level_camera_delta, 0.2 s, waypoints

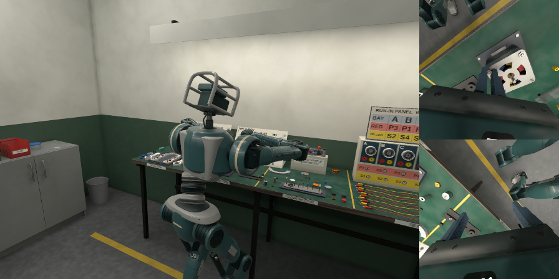R 226 484 1283, 2 100 1, -84 2 -55, 100. L 130 529 1481, 3 100 1, -30 0 95, 9. Base. Camera 611, 0 23 97, 100 -2 0

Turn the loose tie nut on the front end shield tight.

R500500500500499500500 L500499499501541500491 B500500500
